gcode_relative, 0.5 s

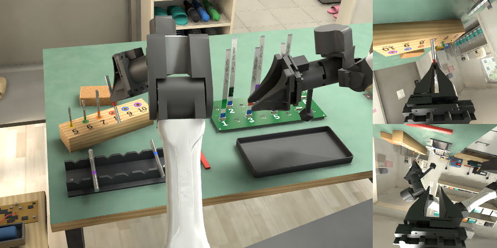R 418 -34 163, 26 94 -21, -96 24 -13, 25. L 620 218 113, 67 52 -53, -47 85 24, 6. Camera -244 478 721, 71 -37 -60, -43 -90 5

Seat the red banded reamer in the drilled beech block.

T1 G91 G1 X0.0 Y0.1 Z0.0
T2 G91 G1 X37.2 Y-0.9 Z6.1 A-3.3 B-19.4 C11.0 S0.0
